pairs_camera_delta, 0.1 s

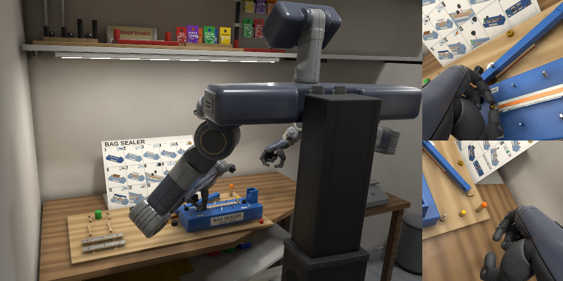R 262 118 1503, -3 97 25, -88 -15 44, 10, tips 17 30 107, 18 65 108, 7 44 74, -10 40 66, -22 39 60. L -51 258 1315, -3 97 25, 65 21 -73, 3, tips 18 -34 106, 19 -59 108, 6 -45 63, -10 -42 56, -22 -41 51. Base. Camera 657, 3 -97 -25

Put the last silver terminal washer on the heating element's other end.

R: position x=+0 y=+0 z=+0 grip=+1 thumb thumb_x=+0 thumb_y=-1 thumb_z=+0 index index_x=+0 index_y=+0 index_z=+0 middle middle_x=+0 middle_y=+0 middle_z=+0 ring ring_x=+0 ring_y=+0 ring_z=+0 little little_x=+0 little_y=+0 little_z=+0 | L: position x=+0 y=+0 z=+0 grip=+1 thumb thumb_x=+0 thumb_y=+2 thumb_z=+0 index index_x=+0 index_y=-2 index_z=+0 middle middle_x=+0 middle_y=+0 middle_z=+0 ring ring_x=+0 ring_y=+0 ring_z=+0 little little_x=+1 little_y=+1 little_z=+0 | base forward=+0 left=+0 turn_left=+0.0
